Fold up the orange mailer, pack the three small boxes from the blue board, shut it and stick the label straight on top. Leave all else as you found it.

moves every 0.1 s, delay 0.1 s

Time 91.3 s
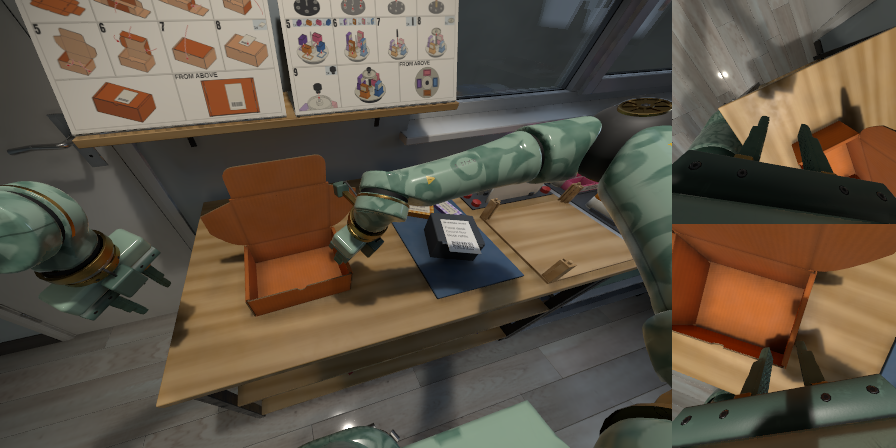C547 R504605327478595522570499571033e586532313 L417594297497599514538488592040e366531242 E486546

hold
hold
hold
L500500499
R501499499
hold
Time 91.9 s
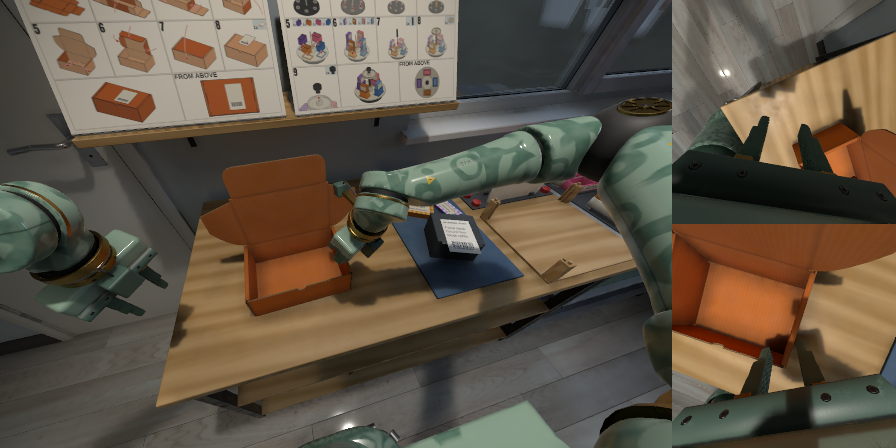C547 R504605327478595522570500571033e585532313 L417594297497599513537489592040e366531241 E486546

R500499499 L500500499
L500500499
hold
B501497505
B502487520
B504475537
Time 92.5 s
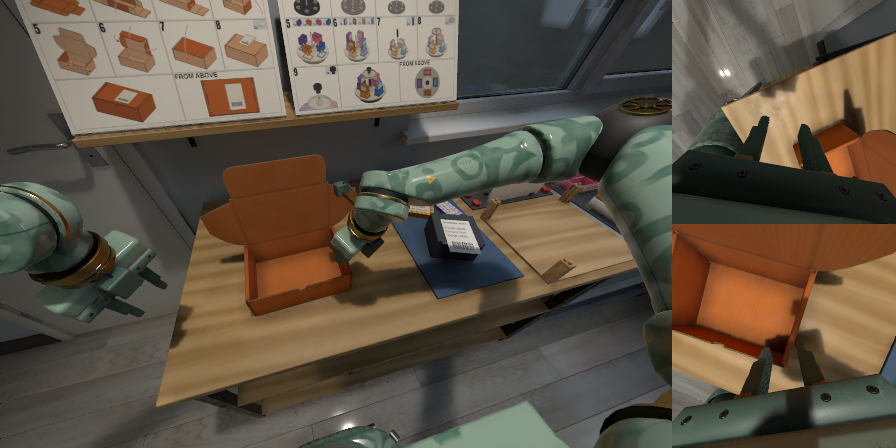C547 R504605326478595522570500571033e586532313 L416594296497599513537489592040e366531241 E486546

B506467549
B506467550
B505473542
B503485524
hold
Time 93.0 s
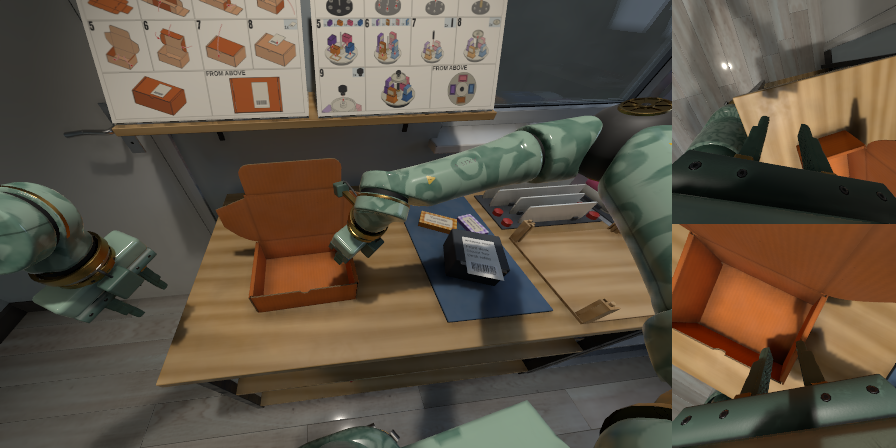C547 R504605326478595522570500571033e585532313 L416594296497599513537489592040e365531241 E486546

hold
hold
hold
R504500502
R519504511500498500500
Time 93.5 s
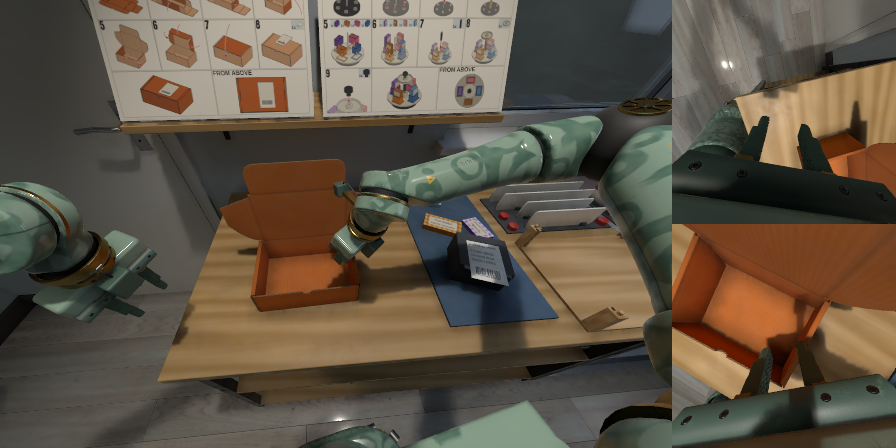C547 R504605326478595522570500571033e586532313 L416594296497599513537489592040e366531241 E486546

R536508521500495500507
R545510525500494500500
R546510526500494499511
R544509526500494499500
R544509526500494499506
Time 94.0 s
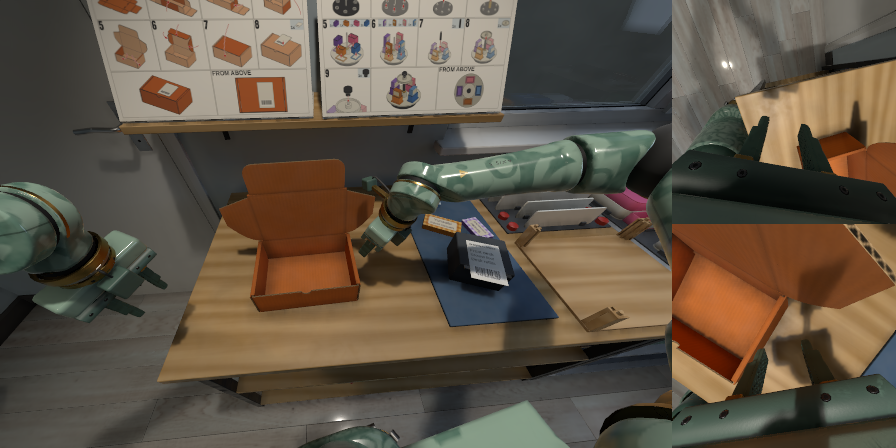C547 R519608335476595521565500576046e600534305 L416594296497599513537489592040e365531241 E486546

R545510526500495499500e520502484
R545510526500495499506
R545509526500494499500
R545510526500494499506
R545509526500494500500
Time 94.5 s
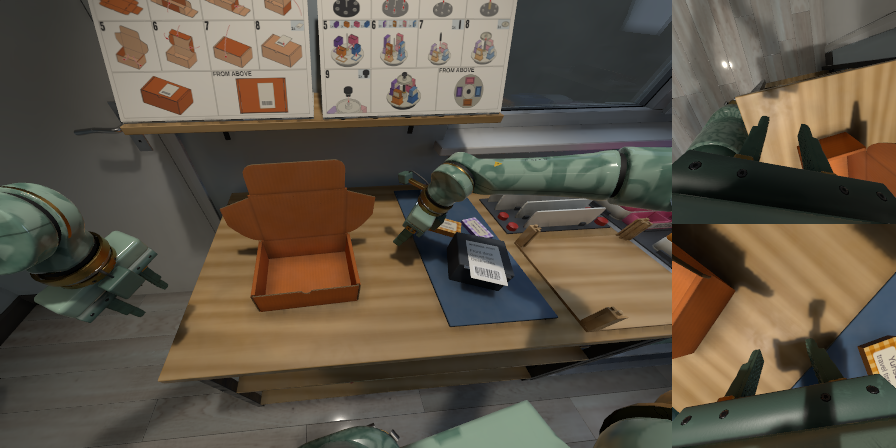C547 R546614350475595517556500583058e611537297 L416594296497599513537489592040e365531241 E486546

R544509526500494500506
R544509526500494499500
R544510525500494499512
R544510525500494499500
R541509524500495499500
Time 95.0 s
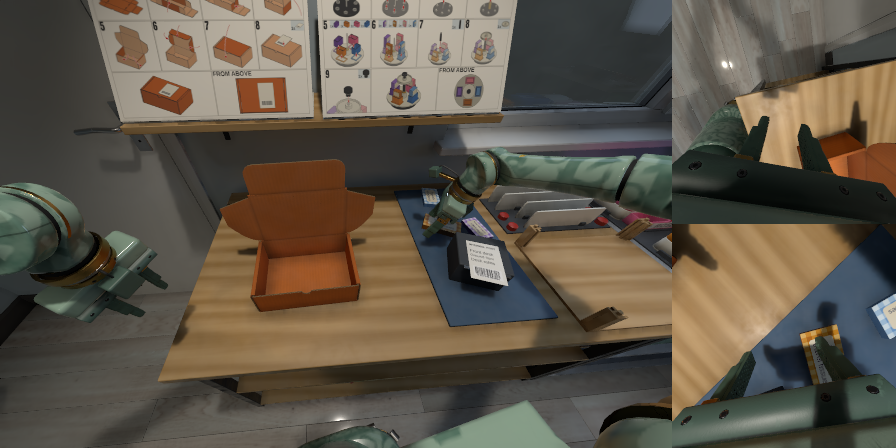C547 R568619362474595514547500588082e613541295 L416594296497599513537489592040e365531241 E486546

R525505515500497499500
R509501505
hold
hold
R503510500
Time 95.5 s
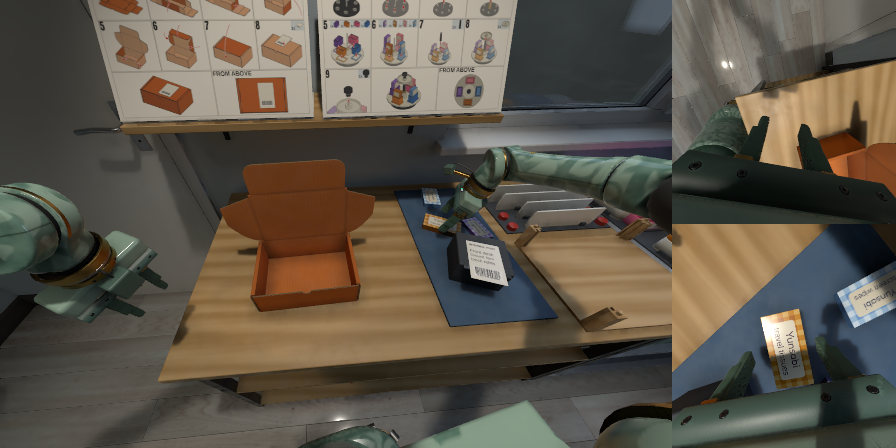C547 R582622370473596512542501591082e610543298 L416594296497599513537489592040e365531241 E486546

R505519500
R504518499
R502510500
R500504500
hold
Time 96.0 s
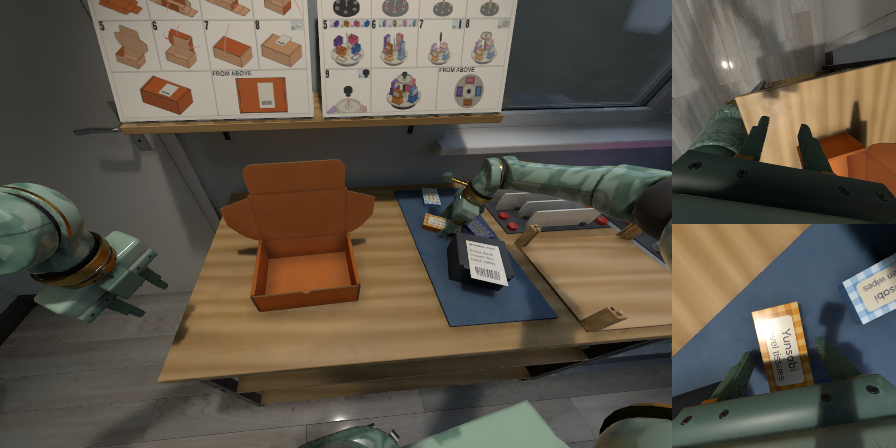C547 R584629370474596512542500591082e608547298 L416594296497599513537489592040e365531241 E486546

hold
R500499499500500500470
hold
hold
hold
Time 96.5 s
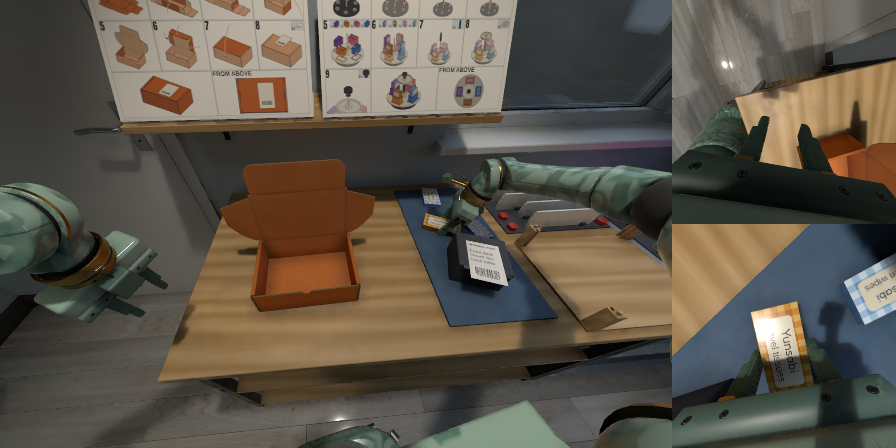C547 R584629370474596512542500591055e608547299 L416594296497599513537489592040e365531241 E486546

R500499500
R500495500
R500490500
R500485499
R500483499
R500488500e502491499
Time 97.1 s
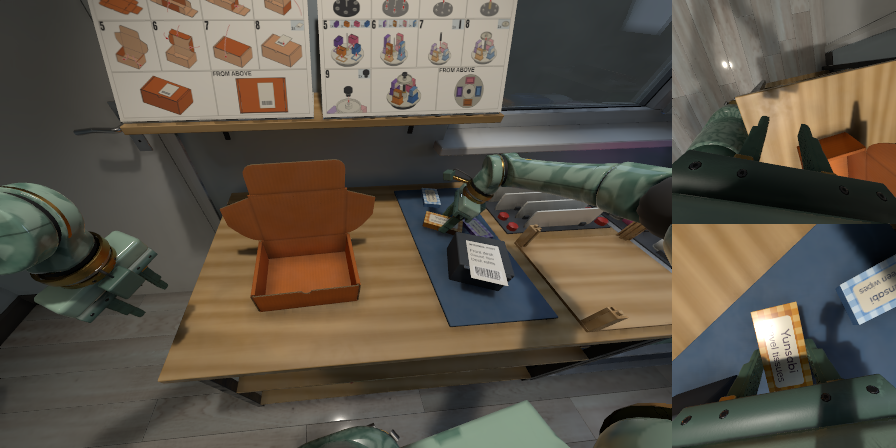C547 R584626370474596512542500591055e609545298 L416594296497599513537489592040e365531241 E486546

hold
R500499500
hold
R497498497500501500500
R483494488500506500500
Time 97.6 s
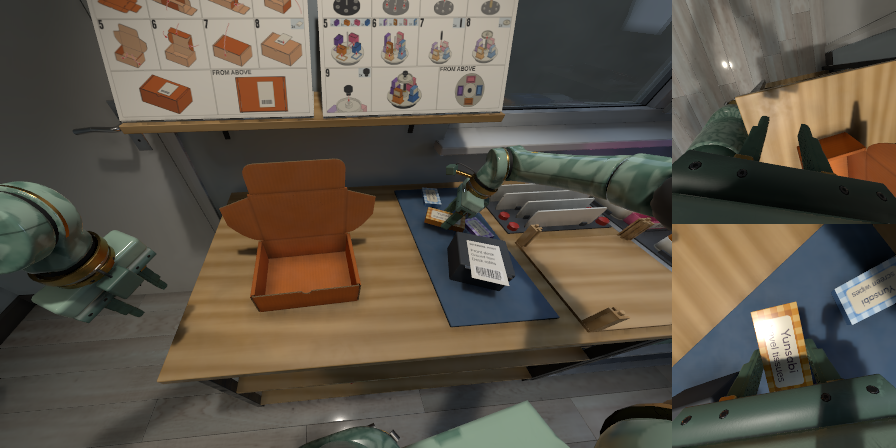C547 R584622370474596512542500591055e610542298 L416594296497599513537489592040e365531241 E486546

R468489478500512500500
R460487472501514500500
R459487471501515500500
R459487472500515501500
R459487472499515501500
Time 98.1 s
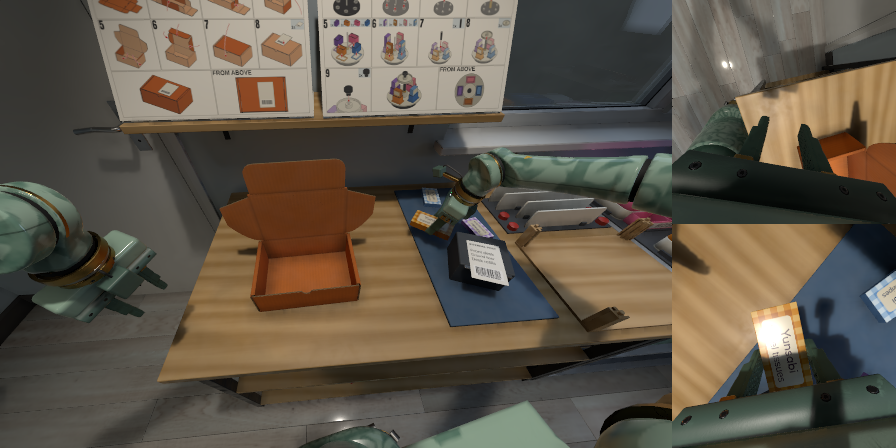C547 R567617359477596518559499581055e615538292 L416594296497599513537489592040e365531241 E486546

R459487471499515501500
R459487471500515501500e493492507
R459487471500515500500e486491513
R459488471499515500500e483492516
R459488471499515501500e479493518
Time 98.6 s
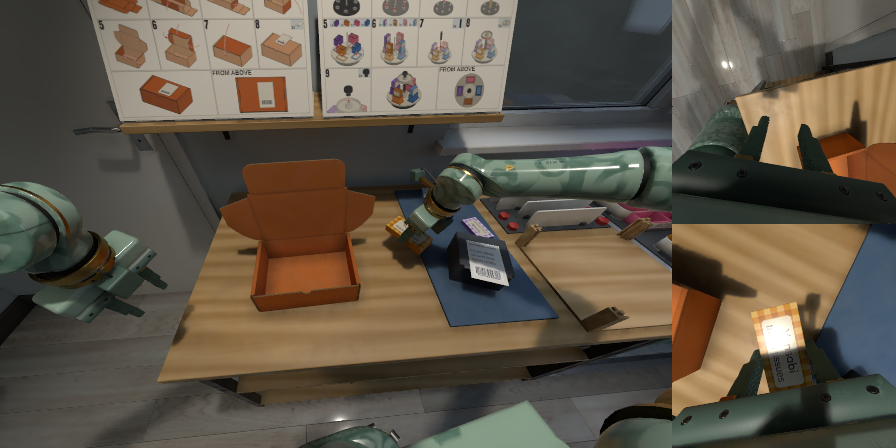C547 R545611345482596523579499561055e612535295 L416594296497599513537489592040e365531241 E486546

R458488472500515501500
R456490475500515501500
R454492479499515501500
R452495486499515500500
R450499491500515500500
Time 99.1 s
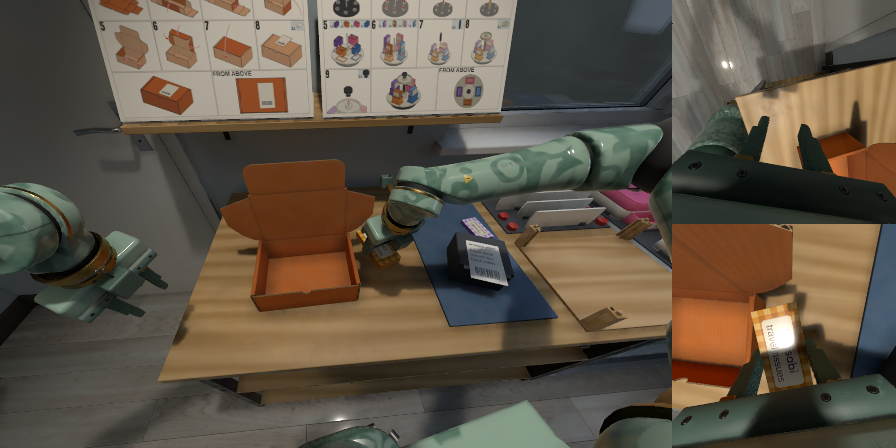C547 R522606332489596527593500537055e596532308 L416594296497599513537489592040e365531241 E486546

R449501493500514501500e442500520
R452505494499513501500
R464520496500510501500
R477537497500507501500
R491547498
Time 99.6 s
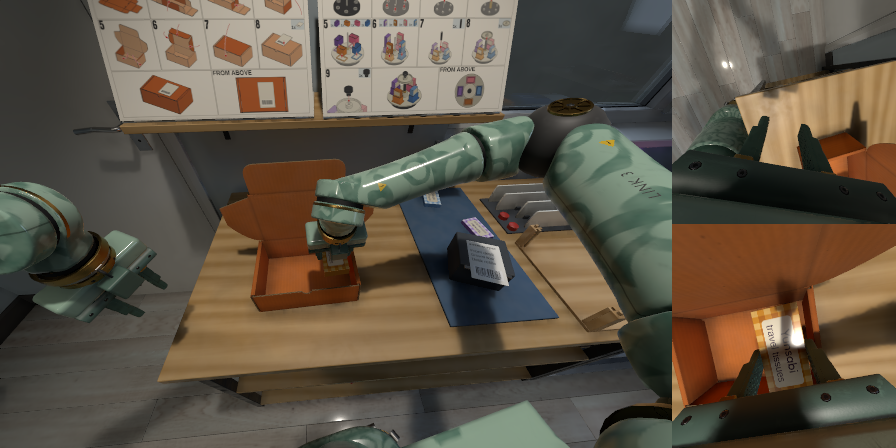C547 R497609329496596529599500513055e567534318 L417594296497599513537489592040e366531241 E486546

R498548499
R501536500
R502520500
R502509500
R501504500500500500514
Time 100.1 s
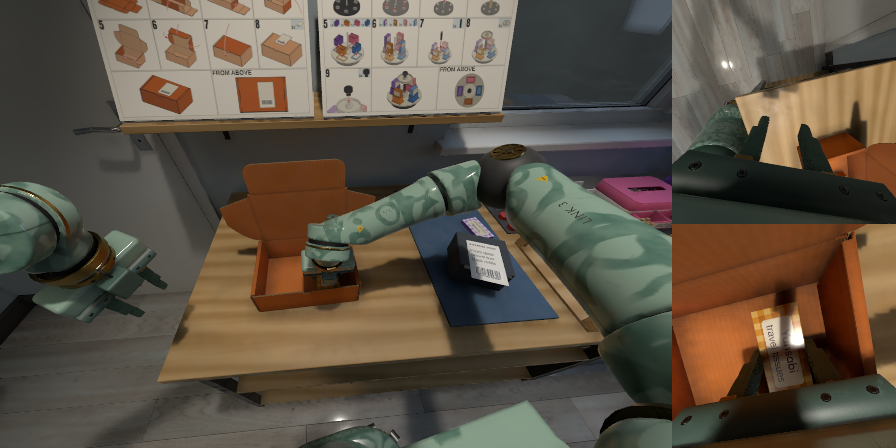C547 R494629329497596529599500510055e562548318 L416594296497599513537489592040e366531241 E486546

hold
R500500499
hold
hold
hold
R501476500
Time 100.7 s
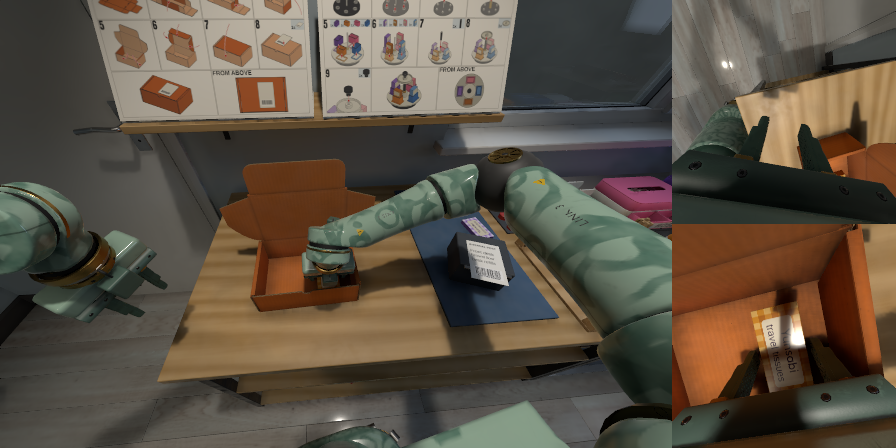C547 R494630329497596529599500510069e562549318 L416594296497599513537489592040e365531241 E486546

R501452500
R503442500
R509447501e514463498
R527463503500499499500
R545481506499498499505
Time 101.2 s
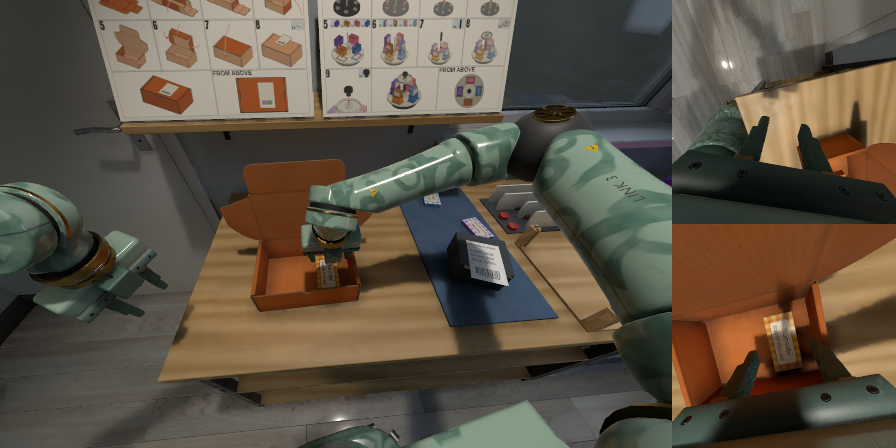C547 R497607329496596529599501511069e567535318 L416594296497599513537489592040e366531241 E486546

R555495509
R556502513499498500500
R554507517499498499500
R553509520498498499500
R552510521498498499500
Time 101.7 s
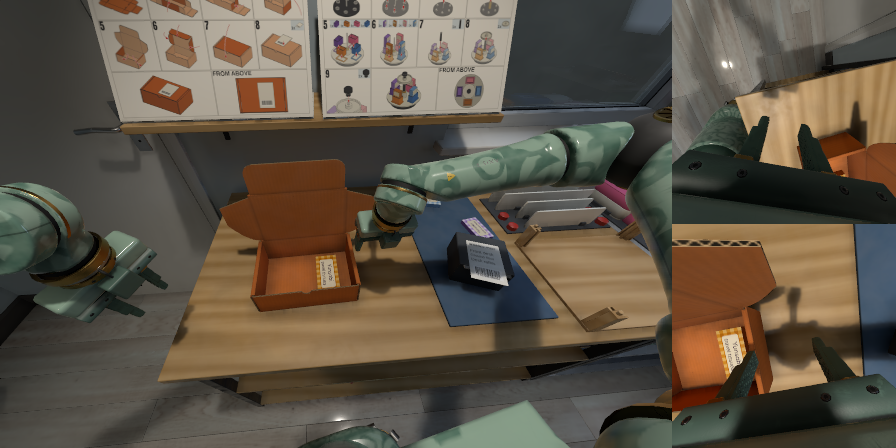C547 R525607335496596526599500514074e593533309 L416594296497599513537489592040e365531241 E486546

R553511521499498499503e535503476
R552510520499498499500
R552509521
R552510521499499499500
R552511520499498499500
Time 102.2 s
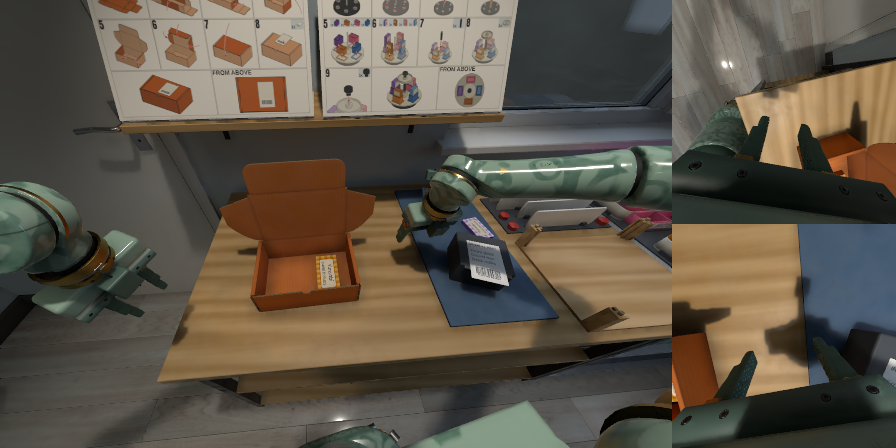C547 R554612346495597524598501518077e612535296 L416594296497599513537489592040e365531241 E486546

R551510520499498499500
R551510520499498499500
R552510520499498499500e508502490
R552510521499498499500e503501496
R551509521499498499500
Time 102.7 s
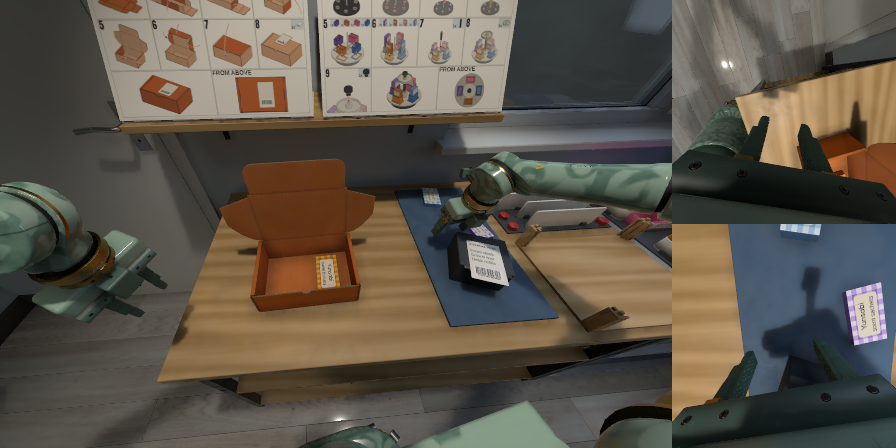C547 R582618356495598521598500522077e619538287 L416594296497599513537489592040e365531241 E486546

R551510520499498499500
R551511520499498500500
R547509519499498500500
R529505512
R509501504
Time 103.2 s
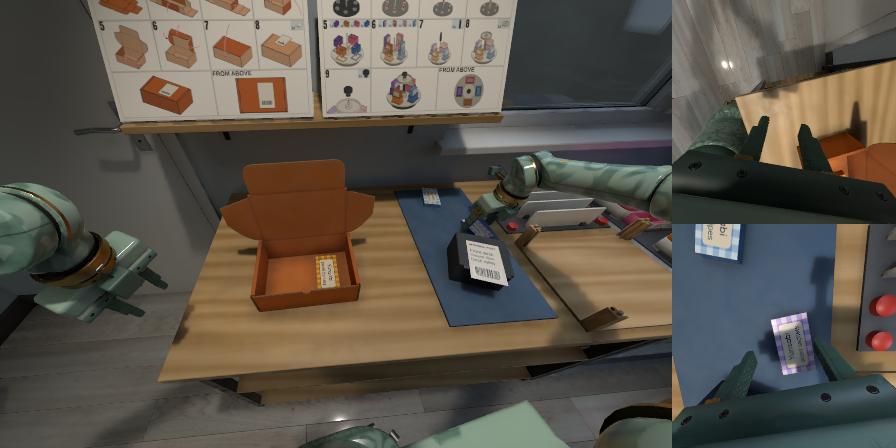C547 R608624366494598518597501525077e617542289 L416594296497599513537489592040e365531241 E486546

hold
hold
R500500500
hold
R501503499500501500500
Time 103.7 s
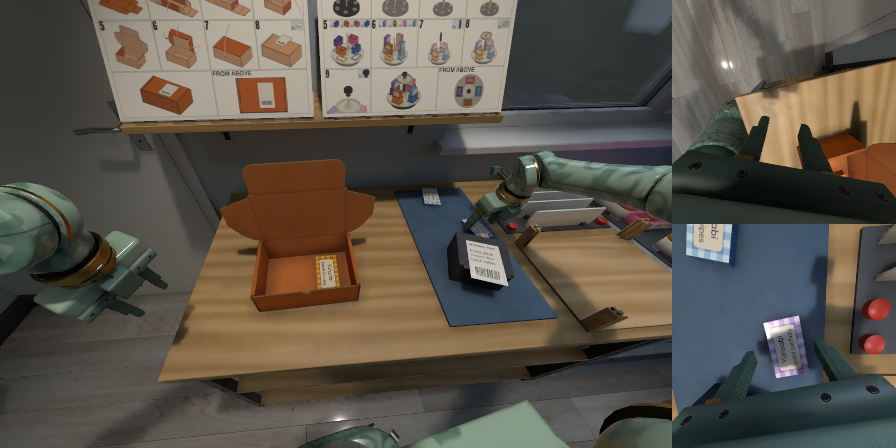C547 R609624367495598518597500525077e617542290 L416594296497599513537489592040e365531241 E486546

R503510498500502500500
R504514498500502500500
R502512499
R500507499
hold
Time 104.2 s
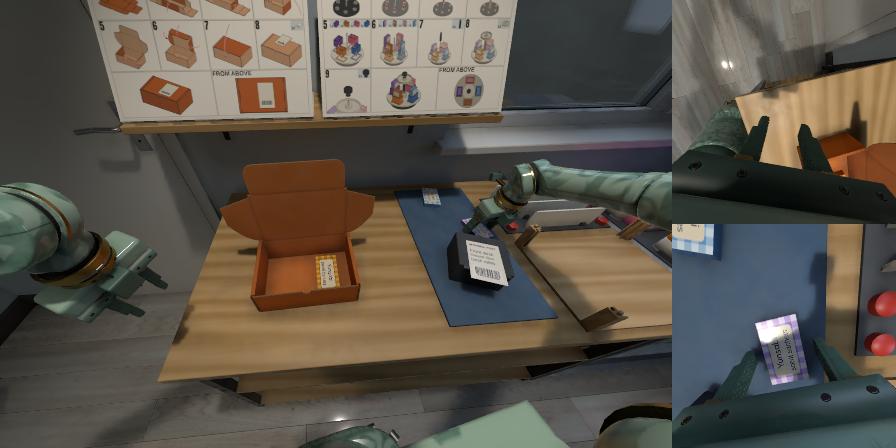C547 R610629366495598518597500523077e616544291 L416594296497599513537489592040e365531241 E486546

hold
R501499499500500500470
hold
hold
hold
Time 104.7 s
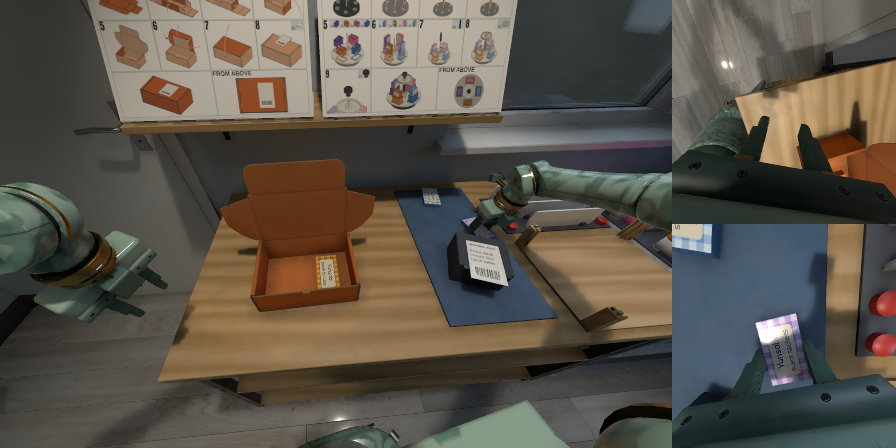C547 R610630366495598519597500523049e616544291 L416594296497599513537489592040e365531241 E486546

R500499500
R500495500500500500497
R500491500
R500488500
R499488499
R500492499
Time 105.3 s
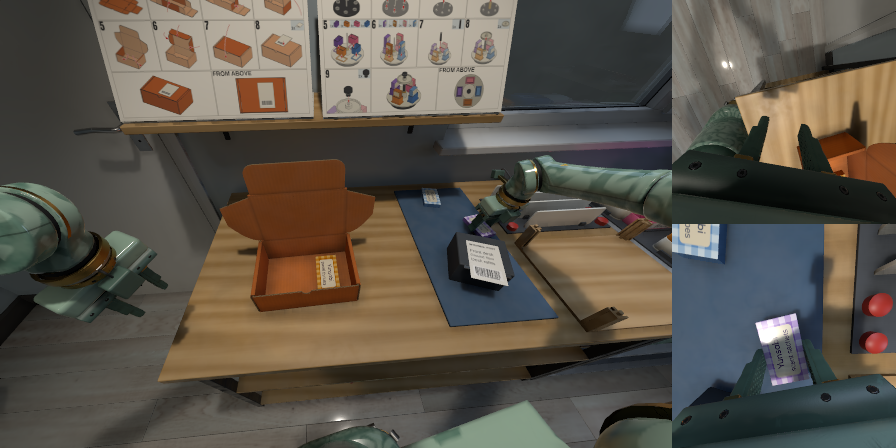C547 R610626366495598518597500523049e617543290 L416594296497599513537489592040e365531241 E486546

hold
hold
hold
R478495498
R456491496
R447488496e495490506
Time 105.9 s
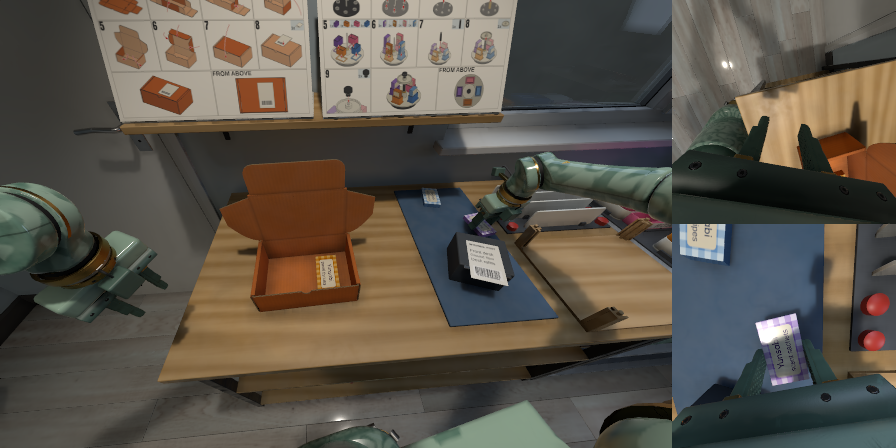C547 R610625366495598518597500523049e617542290 L416594296497599513537489592040e365531241 E486546

R448489496e492490509
R448489494500500500500
R449490490
R451490485500501500500
R453491480
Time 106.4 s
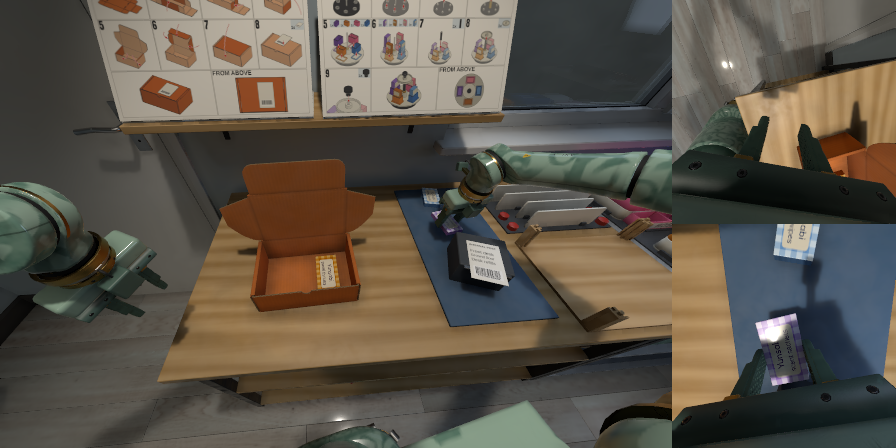C547 R579618363496598519597500523049e613538294 L416594296497599513537489592040e365531241 E486546

R454491476500501501500
R454491475500502501500
R454491475e486492512
R454491474500501500500
R454491474500502500500
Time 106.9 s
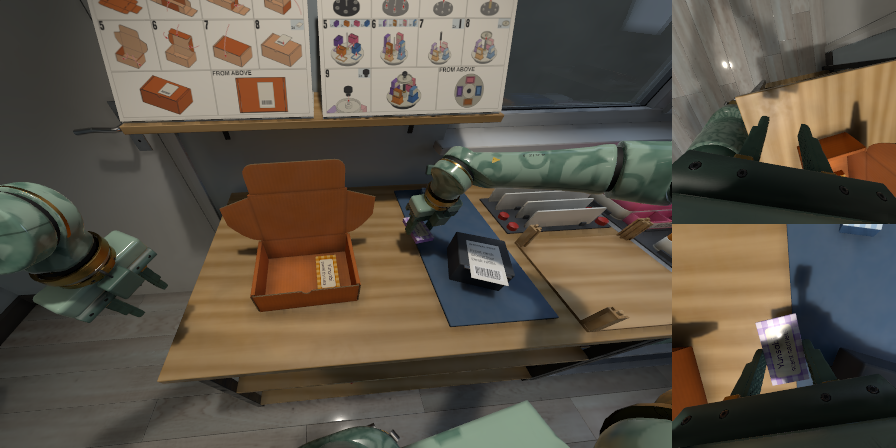C547 R553614352496598519598500520049e608535299 L416594296497599513537489592040e365531241 E486546

R454491474
R454491475499501501500
R454491475499502501500
R454491474e467492517
R454491474500501500500
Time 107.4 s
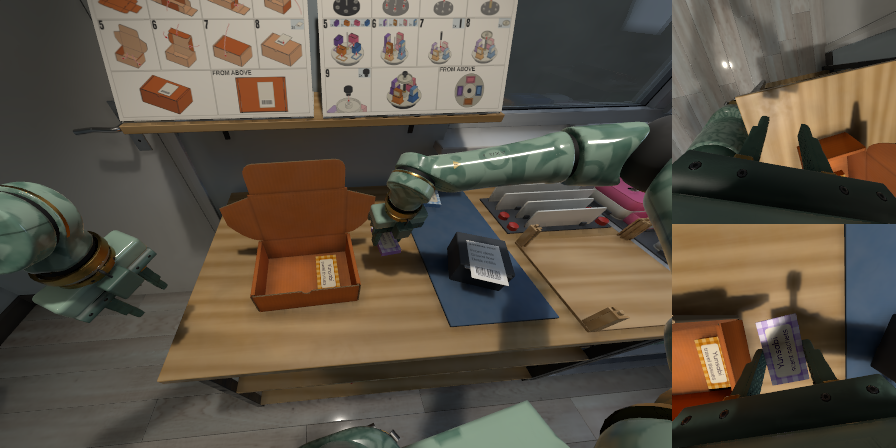C547 R528609339497598519599500517049e595532308 L416594296497599513537489592040e365531241 E486546

R454491474500501500500
R454492474499502501500
R454493476499502501500
R453494479
R450496484500501500500
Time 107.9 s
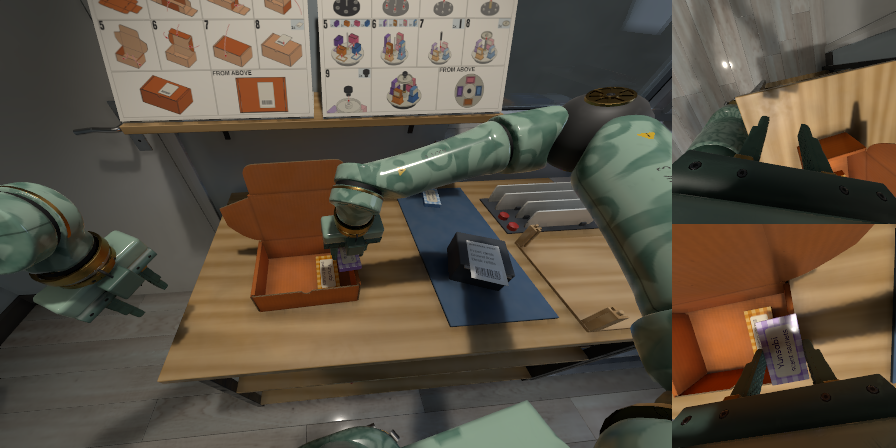C547 R503605326498598519599500514049e574530317 L416594296497599513537489592040e365531241 E486546

R449500489500502500500
R448504493
R451508495500501501500
R463523497500501501500
R478538498
